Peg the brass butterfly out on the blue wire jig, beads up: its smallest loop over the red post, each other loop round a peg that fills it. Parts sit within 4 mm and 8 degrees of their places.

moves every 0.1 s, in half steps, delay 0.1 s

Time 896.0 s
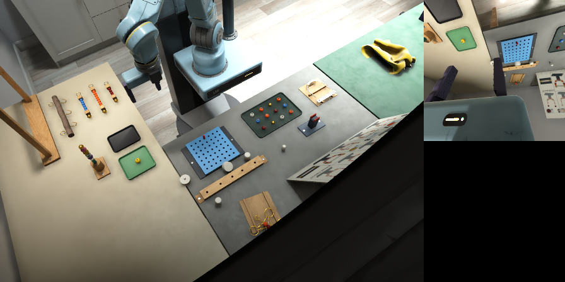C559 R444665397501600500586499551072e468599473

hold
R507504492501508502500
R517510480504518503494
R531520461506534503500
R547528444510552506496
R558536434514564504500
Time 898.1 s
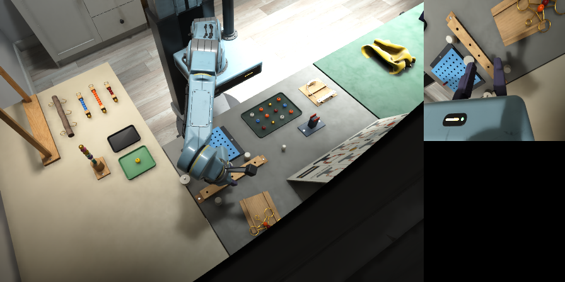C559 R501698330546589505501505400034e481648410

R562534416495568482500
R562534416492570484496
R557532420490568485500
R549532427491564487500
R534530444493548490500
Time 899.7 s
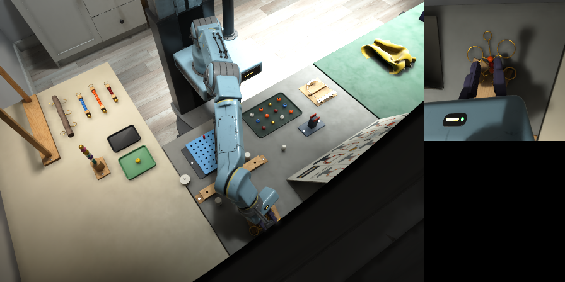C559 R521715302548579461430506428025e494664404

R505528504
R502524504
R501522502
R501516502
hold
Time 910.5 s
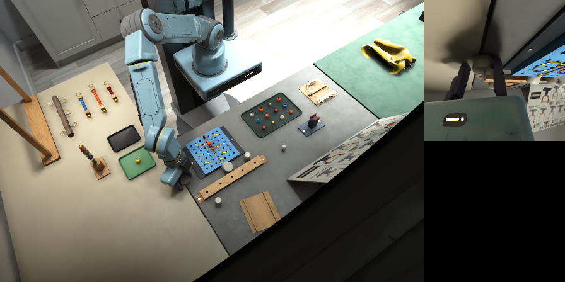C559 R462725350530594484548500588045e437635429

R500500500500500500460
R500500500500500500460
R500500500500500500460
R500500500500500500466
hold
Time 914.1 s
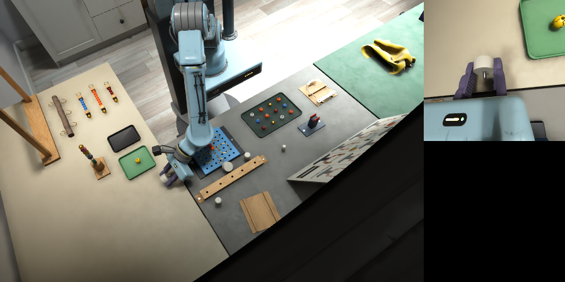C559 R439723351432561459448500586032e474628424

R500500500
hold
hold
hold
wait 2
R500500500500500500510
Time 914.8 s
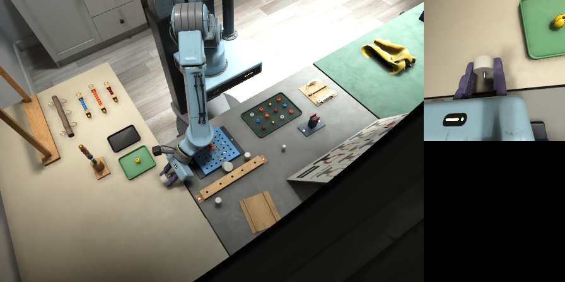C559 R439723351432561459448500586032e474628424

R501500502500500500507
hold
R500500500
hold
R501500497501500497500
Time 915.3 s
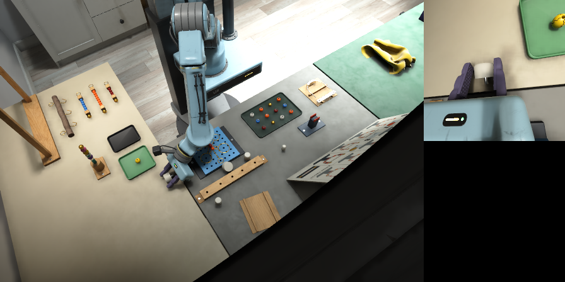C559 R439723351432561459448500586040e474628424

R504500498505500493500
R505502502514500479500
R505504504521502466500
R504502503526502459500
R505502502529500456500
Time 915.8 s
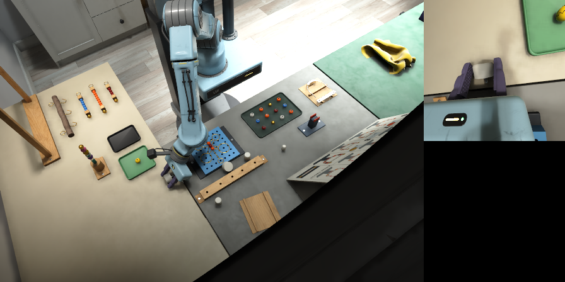C559 R440724351448580470449500586040e465627426

R504502503529500453500e404516510
R501504502531500447500
R499506503534500444500
R501502502537500442500
R504498503538500439500
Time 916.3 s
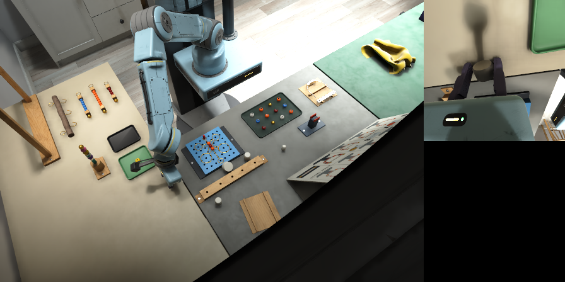C559 R441724352486599492449500586040e445632427

R501498502536500440500
R498498501532502445500
R497500499526502459500
R497502499518500475461
R500502500509500486500
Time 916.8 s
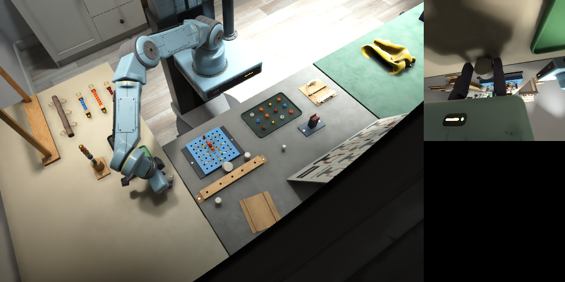C559 R440723352533592520448500586039e431654420

hold
hold
hold
hold
hold
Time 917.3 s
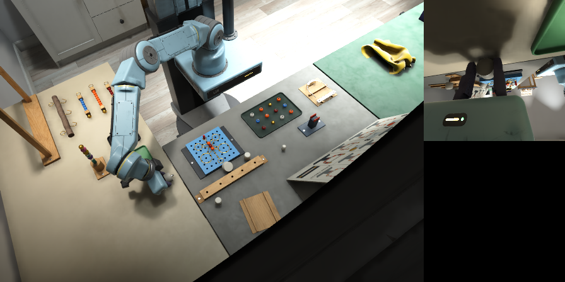C559 R440724352535591521449500586032e431655419

hold
R500478500
R501454502
R506434503501500502500
R514434509498498505500
R526452516489496517500
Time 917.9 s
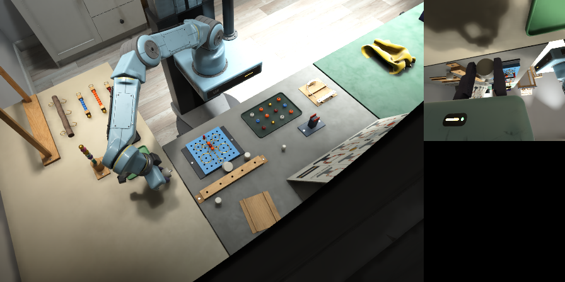C559 R442712352533592520448500586032e433648422

R534476523479496534500e524416546
R543492525474494541500e536410551
R549496529470492545500e557408552
R557498531467492549500
R563498534464492553500
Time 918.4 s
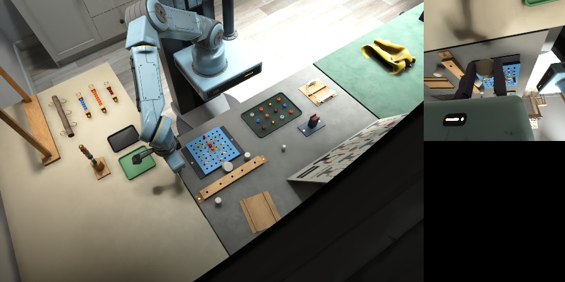C559 R454709359496600498444499583032e446625434

R563496534463492554500
R562492535463492549500
R563492534463492546500
R561492534463492546500e598476523
R562492533463492546500
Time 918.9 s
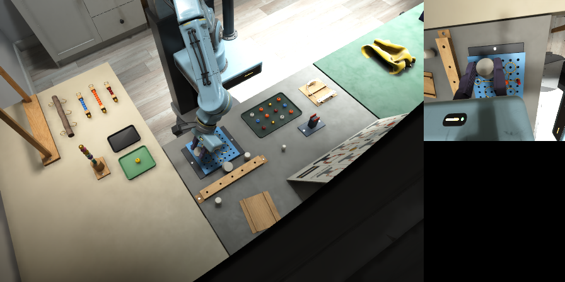C559 R471708369454582465438498579032e475611444

R565492534462494547500
R570492533458494549500
R558502528463494542500
R542518519473496530500
R523530508484498517500
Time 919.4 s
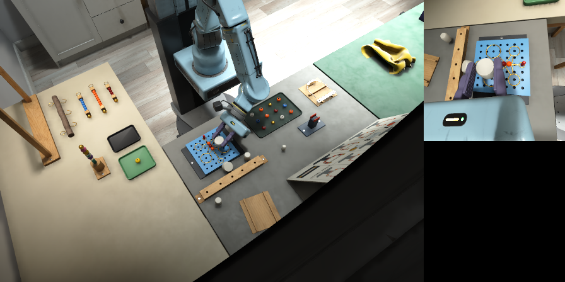C559 R485707376433547443435498576032e494613443

R512534505
R501522502
hold
R500500500
hold
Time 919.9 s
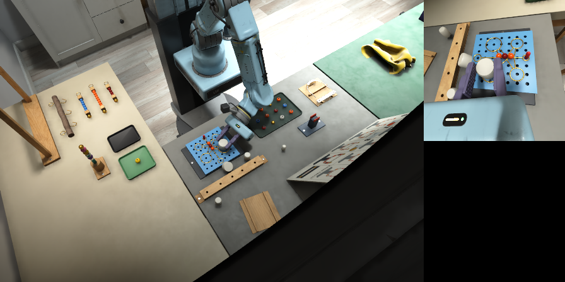C559 R487713377431541441434498575032e501619437

hold
R500504500
R499508503
R499510503
R500510500
R500510500
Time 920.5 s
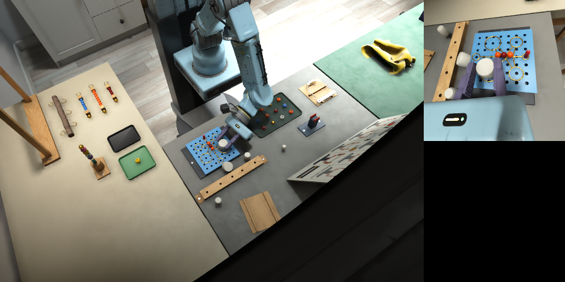C559 R487714378431541441434498575032e501620436

R500510500
R500510500
R500512500
hold
hold
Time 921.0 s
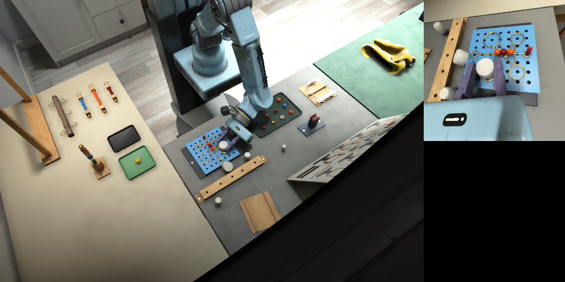C559 R487717378431541441434498575032e502621434

hold
R500500500500500500510
hold
hold
hold
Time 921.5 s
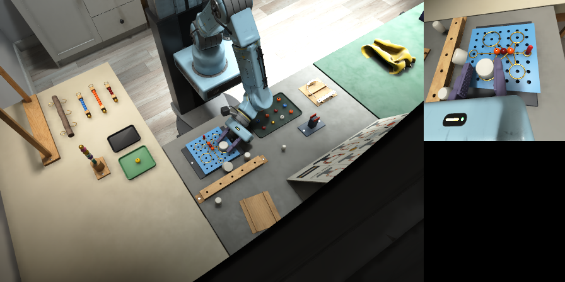C559 R487717378431541441434498575043e502621434

hold
R498496501
R496484502
R497466499e482478521
R497458486506502495497
R494470458518510479500
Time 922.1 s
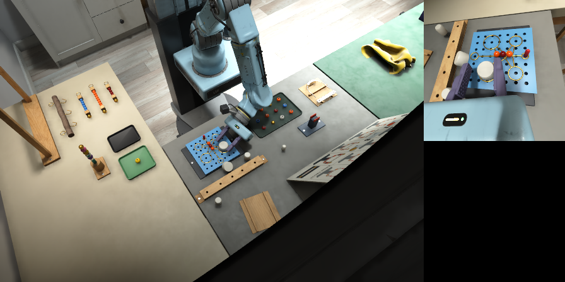C559 R487714378431541441434498575042e500619437

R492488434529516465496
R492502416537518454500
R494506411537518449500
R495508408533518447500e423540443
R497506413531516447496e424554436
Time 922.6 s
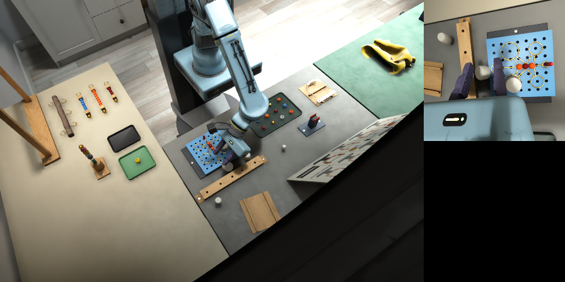C559 R485711360443574464445498583038e486619434

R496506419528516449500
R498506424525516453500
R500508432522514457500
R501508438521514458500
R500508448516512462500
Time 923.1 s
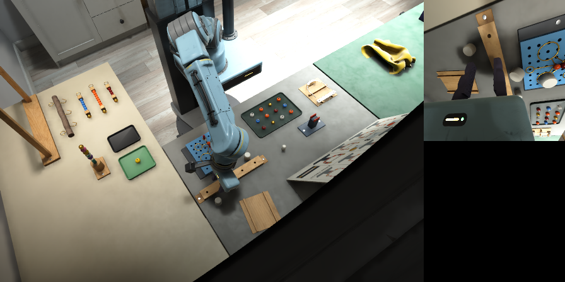C559 R484712339481598491457500590034e470636417

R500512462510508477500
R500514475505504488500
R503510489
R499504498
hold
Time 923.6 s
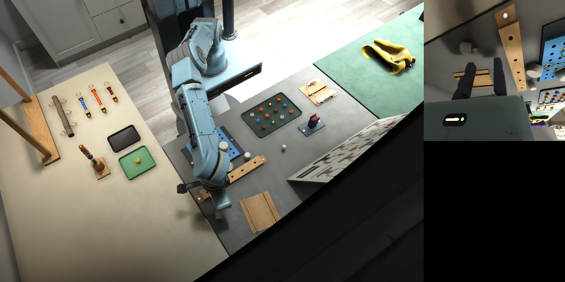C559 R484714329500600500463500593034e468651409

hold
R498500492497490504500
R494500485496478509500
R495500482490464516500
R495498482486450521500
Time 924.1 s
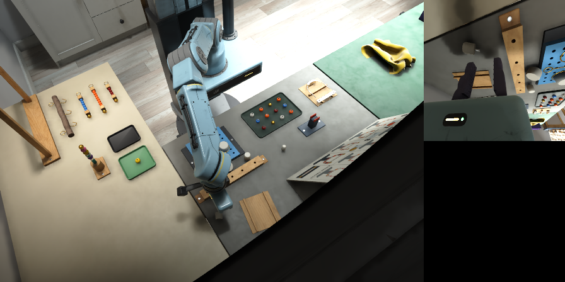C559 R484714328497600498456500590034e469651408

R494496480483444523500
R493500479480442522500
R494498476478442518500e479476516
R496498475476440515500e470478516
R498498474473440514500e462478518
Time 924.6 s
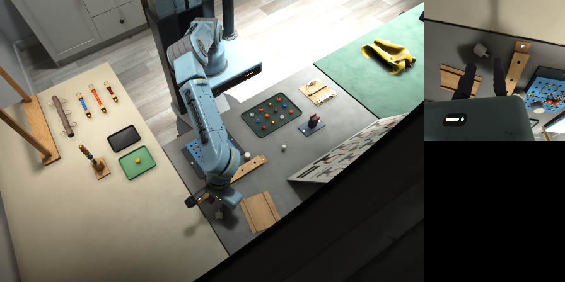C559 R482714322484595474415500552034e467645412

R501498477472440510500e457480518
R501502481473444505500
R501502486477450503500
R501506486485468501500
R499512485493484499500
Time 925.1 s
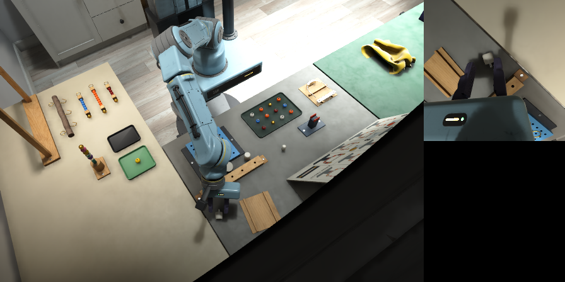C559 R482714317496585448400500507034e457642415

R497512490497494499500
hold
hold
hold
R505516502
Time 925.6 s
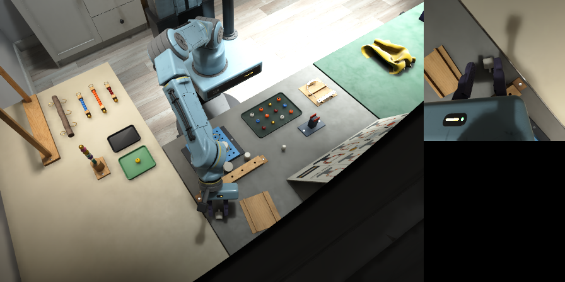C559 R482716315500583445400500500034e455644415

R509532504
R509538504
R504530503
R503526501
R503522501
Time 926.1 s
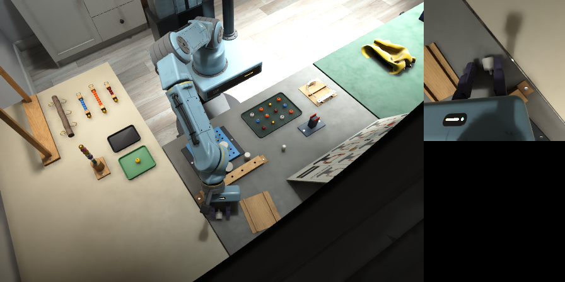C559 R483723315500584445400500500034e457646413

R500514500
R500506500
R500504500500500500466
hold
hold
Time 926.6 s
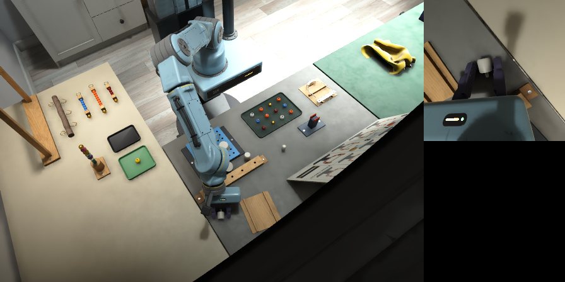C559 R484725316501583445400500500034e457647413

hold
hold
hold
hold
hold
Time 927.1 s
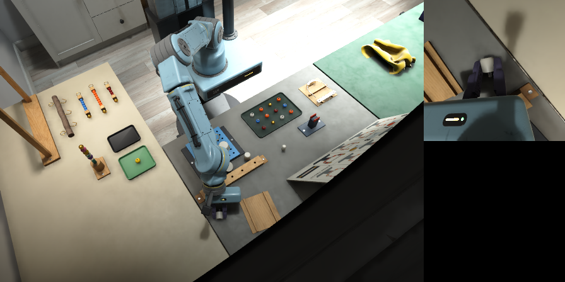C559 R484725316501583445400501500020e457647413

R497482499
R499458503
R510438515500498500500
R522438534500496500500
R537460557500492500500
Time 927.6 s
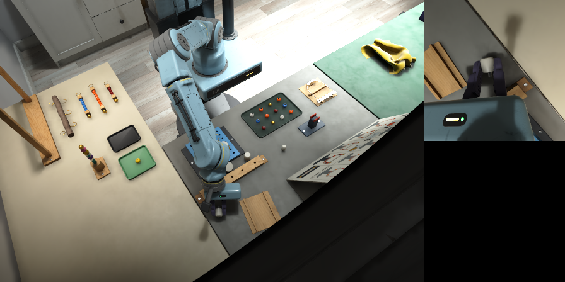C559 R484718317501583445400500499020e457643415

R549484576500490500500e508446541
R556498586500490500500
R557500587500488500500
R558500589500488500500
R555502588500488500500
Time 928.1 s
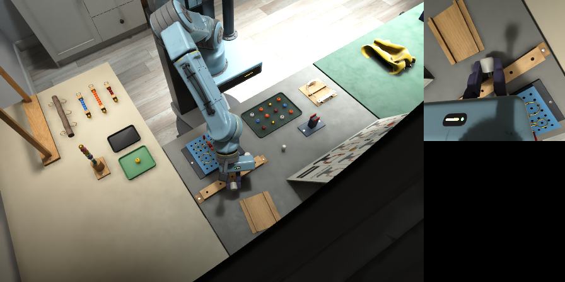C559 R497712336505583444401500490020e461628426

R558500589500488500500
R557500587502490499500e533460541
R557500587502490499500e532464540
R555502587500488500500e534468539
R553506583500488500500
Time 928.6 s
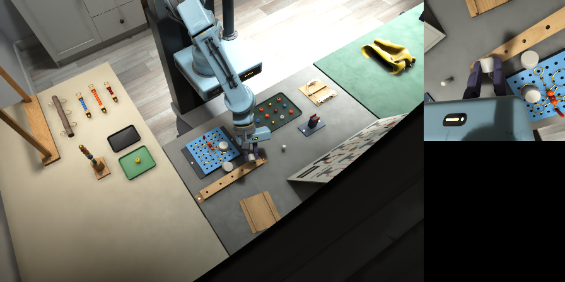C559 R514712362512583445402500479020e473614440

R548514574500490500500
R534530552500492500500
R519544528
R507548510
R504538503
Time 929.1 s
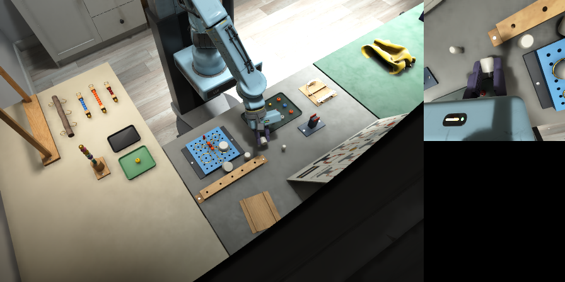C559 R523718376515583446404500472020e477613440

R500522500
hold
hold
hold
R500502500
R500506500
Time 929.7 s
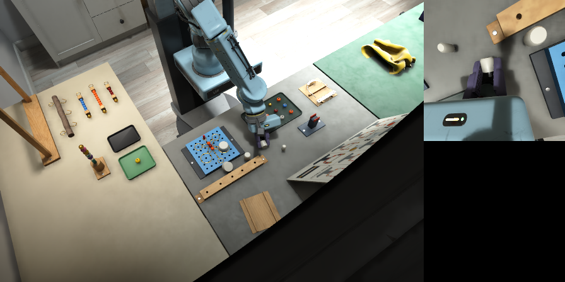C559 R524723376515583446404500472020e476617436

R500508500
R498506501
R498506501
R500508500
R500508500
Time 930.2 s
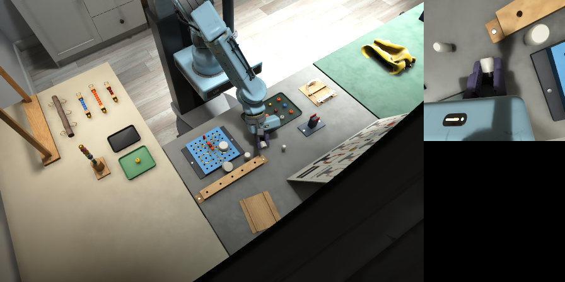C559 R524725377516583446404500472020e476618434

R500500500
hold
hold
hold
hold
hold
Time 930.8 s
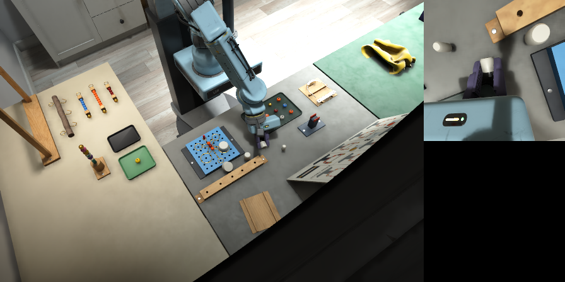C559 R524725377515583446404500472020e476618435

R499500498500500500510
R499500498500500500507
hold
hold
Re509498504
Re526492511
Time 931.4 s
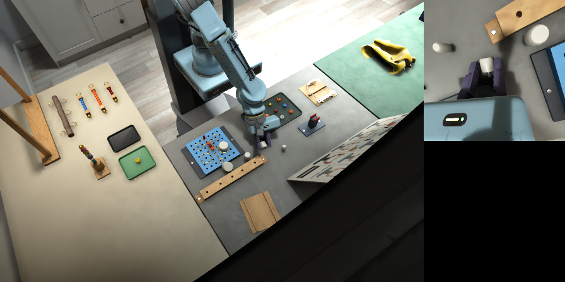C559 R524725376515583446404500472028e476618435

R503500501e535488515
Re538488516
R500500500e536490517
Re533492516
Re531492515
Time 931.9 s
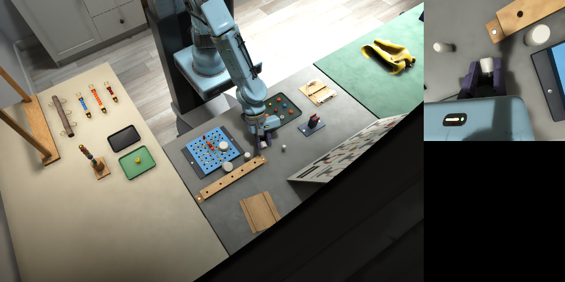C559 R524725377515583446404500472028e484615438

Re530494514
Re527494513
Re525496509
Re523496510
Re521498509
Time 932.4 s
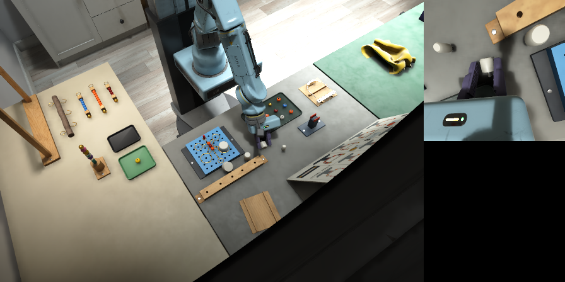C559 R524725376515583446404500472028e492614441

R500500500502500499500e521498509
R503498501504500500500
R503500501509500504500
R503502501516500505500
R503502501521500505500
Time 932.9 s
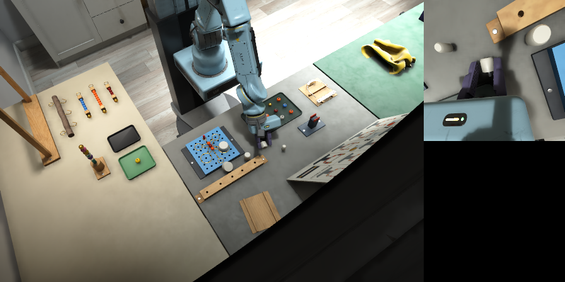C559 R524725377515585449404500472028e499613444

R500502500524500508500
R500500500530500509500
R501498502535500511500
R499500503538502512500
R499502503541502514500
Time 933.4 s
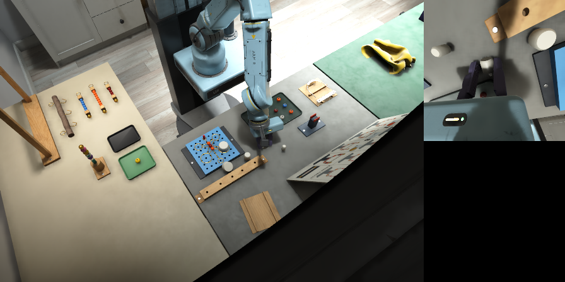C559 R524725377508597476404501472028e519619447

R498502501546500514500
R498500501549500515500
R496502502550500517500
R497504499551500516500
R498502496546500514500
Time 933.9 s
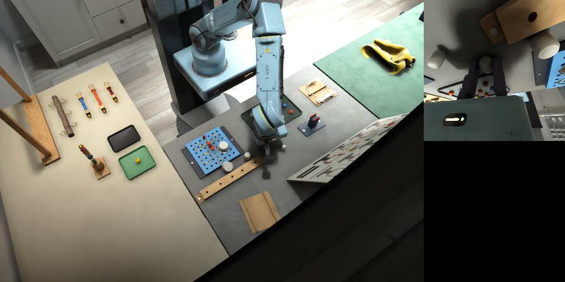C559 R524725377495598518404500472028e524632435

R499500494535500511473
R502500499519500506500
R500500500508500503500
hold
hold
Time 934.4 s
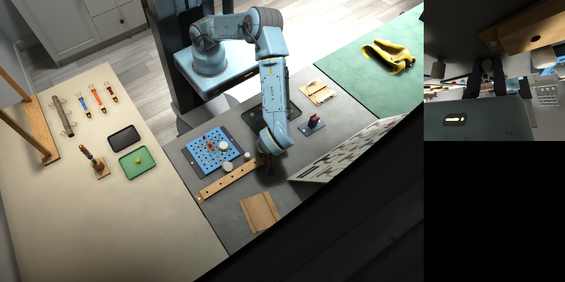C559 R524725376488591539404500472021e524639428

hold
hold
hold
R500476500
R498450501
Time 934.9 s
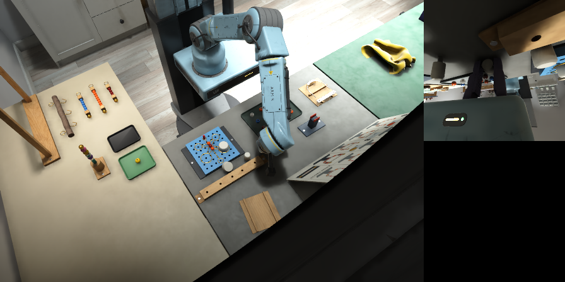C559 R524725376488591539404500472020e524639428

R493432504495504498500
R485436506489510497500
R476454506474524493500
R471480506458538493500
R465494507450544495500e504442577
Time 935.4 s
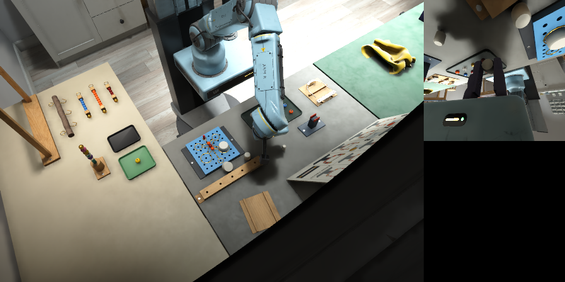C559 R519710378497597522401500490020e519624440

R459498508447546498500e512450579
R453500509446548504500e512456579
R449498511446548508500
R451498510448546514500
R449498511448546518500
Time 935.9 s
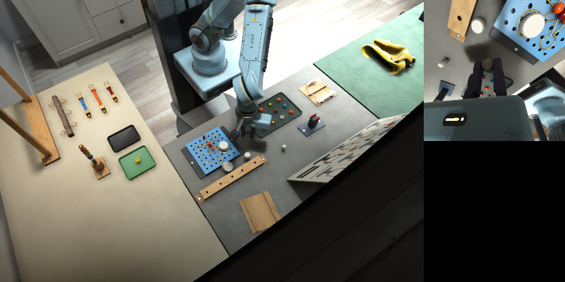C559 R507710380491597475406500534020e524614460

R447498512451546523500
R447496515454546529500
R453494513459544530500
R457494513464540530500
R460494514467538531500
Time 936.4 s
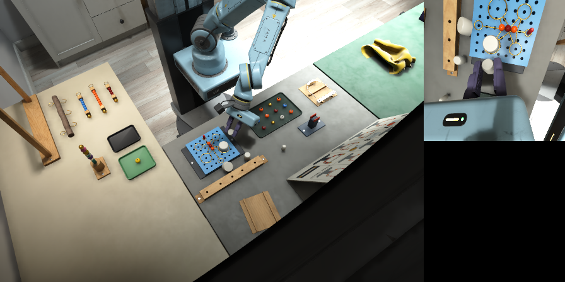C559 R494709384458577452425500566020e543624470

R464496512473534530500
R468498512477532530500
R468502512479530529500
R471510513481528528500
R474520511485524524500
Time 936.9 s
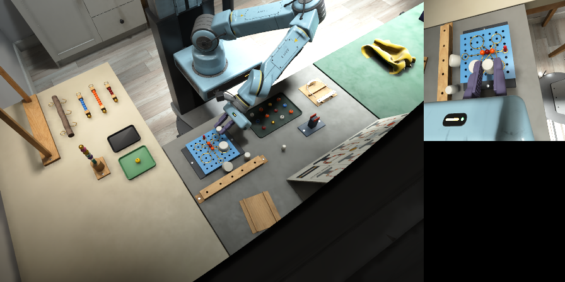C559 R485708388426550455448500586020e570660474

R485532506494514514500
R493532504
R496518502500500500500
R500504500
hold
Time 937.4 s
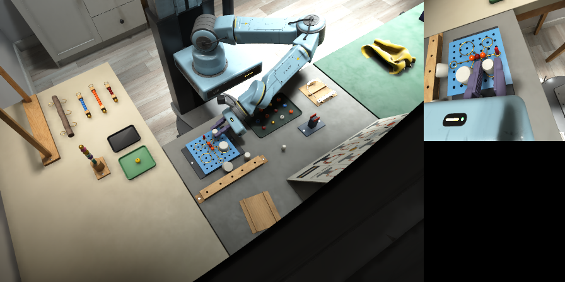C559 R482714389418541460456500590020e575681472

hold
R500502500
R499504498497500504500
R498506496
R499510498
R500510500
